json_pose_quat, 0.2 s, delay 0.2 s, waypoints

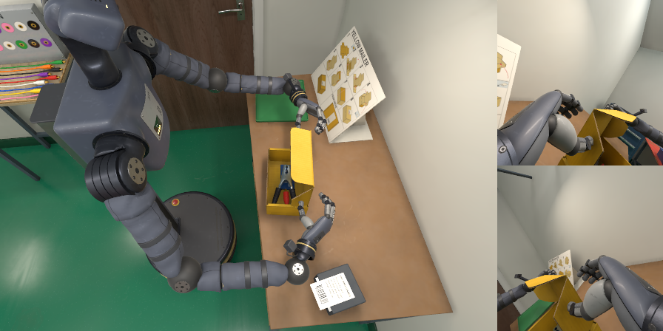R 563 -220 1045, -3 97 -23, 94 11 33, 52, tips 15 14 125, 21 80 125, 4 80 125, -13 81 122, -28 83 109. L 611 68 1043, -33 -92 -22, -86 39 -32, 51, tips 15 -14 124, 21 -80 125, 4 -80 125, -13 -81 122, -27 -83 109. Base. Camera 360 -575 1901, 2 51 -86, 99 -10 -4
{"right": {"position": [0.563, -0.220, 1.045], "rotation": [0.368, -0.441, -0.646, -0.502], "gripper": 0.052, "thumb": [0.015, 0.014, 0.125], "index": [0.021, 0.080, 0.125], "middle": [0.004, 0.080, 0.125], "ring": [-0.013, 0.081, 0.122], "little": [-0.028, 0.083, 0.109]}, "left": {"position": [0.611, 0.068, 1.043], "rotation": [0.443, 0.336, -0.705, 0.439], "gripper": 0.051, "thumb": [0.015, -0.014, 0.124], "index": [0.021, -0.080, 0.125], "middle": [0.004, -0.080, 0.125], "ring": [-0.013, -0.081, 0.122], "little": [-0.027, -0.083, 0.109]}, "base": [0.000, 0.000, 0.000]}

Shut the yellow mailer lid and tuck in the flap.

{"right": {"position": [0.551, -0.185, 1.045], "rotation": [0.373, -0.435, -0.650, -0.499], "gripper": 0.051, "thumb": [0.015, 0.013, 0.125], "middle": [0.004, 0.081, 0.124], "ring": [-0.013, 0.081, 0.121], "little": [-0.027, 0.083, 0.109]}, "left": {"position": [0.589, 0.040, 1.044], "rotation": [0.455, 0.315, -0.703, 0.447], "gripper": 0.052, "middle": [0.005, -0.079, 0.125]}, "base": [0.000, 0.000, -0.001]}
